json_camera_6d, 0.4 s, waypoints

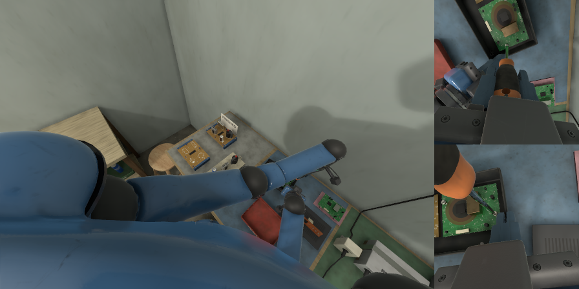R 403 241 776, 43 -1 90, 76 54 -36, 2. L 403 144 691, 0 56 83, 97 -22 15, 33. Base. Camera 1622, 0 -56 -83
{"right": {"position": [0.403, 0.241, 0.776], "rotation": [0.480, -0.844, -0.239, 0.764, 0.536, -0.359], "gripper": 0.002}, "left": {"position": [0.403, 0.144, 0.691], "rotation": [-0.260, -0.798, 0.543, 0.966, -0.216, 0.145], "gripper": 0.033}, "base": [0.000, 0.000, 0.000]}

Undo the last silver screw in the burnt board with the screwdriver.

{"right": {"position": [0.402, 0.241, 0.775], "rotation": [0.482, -0.846, -0.229, 0.763, 0.534, -0.364], "gripper": 0.000}, "left": {"position": [0.402, 0.144, 0.692], "rotation": [0.606, -0.658, 0.447, 0.796, 0.500, -0.343], "gripper": 0.023}, "base": [0.000, 0.000, 0.000]}
